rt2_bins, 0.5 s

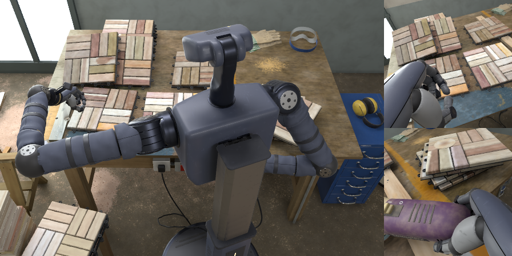R 236 -163 97, 66 22 -72, 23 -97 -9, 38, tips 14 12 127, 19 72 125, 4 58 126, -12 58 122, -28 60 109. L 472 380 323, -16 -44 -88, -94 34 0, 0, tips 18 -37 106, 19 -56 108, 6 -44 74, -10 -40 66, -21 -39 60. Base. Camera -650 366 1380, 62 -24 -75, -36 -93 1

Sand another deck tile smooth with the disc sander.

0 128 128 147 128 129 128 193 129 128 128 128 128 128 128 128 128 128 128 128 128 128 128 128 128 128 128 128 128 255 128 128 128 128 128 128 128 128 128 128 128 128 128 128 128 128 128 128
